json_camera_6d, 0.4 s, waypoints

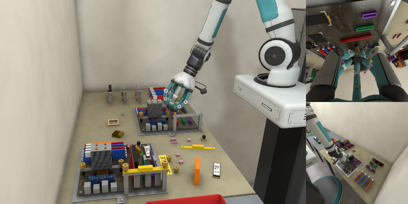R 82 10 1173, -48 87 10, -64 -27 -72, 27, tips 0 -22 147, 21 -6 146, 13 17 147, -12 17 147, -20 -6 146. Base. Camera 1332, 1 -93 -38
{"arm": {"position": [0.082, 0.010, 1.173], "rotation": [0.600, 0.413, -0.685, -0.636, -0.272, -0.722], "gripper": 0.027, "thumb": [0.000, -0.022, 0.147], "index": [0.021, -0.006, 0.146], "middle": [0.013, 0.017, 0.147], "ring": [-0.012, 0.017, 0.147], "little": [-0.020, -0.006, 0.146]}, "base": [0.000, 0.000, 0.000]}

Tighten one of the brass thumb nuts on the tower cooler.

{"arm": {"position": [0.082, 0.019, 1.178], "rotation": [0.578, 0.406, -0.708, -0.655, -0.288, -0.699], "gripper": 0.028, "thumb": [0.000, -0.022, 0.147], "index": [0.021, -0.006, 0.146], "middle": [0.013, 0.018, 0.146], "ring": [-0.013, 0.018, 0.146], "little": [-0.021, -0.007, 0.146]}, "base": [0.000, 0.000, 0.000]}
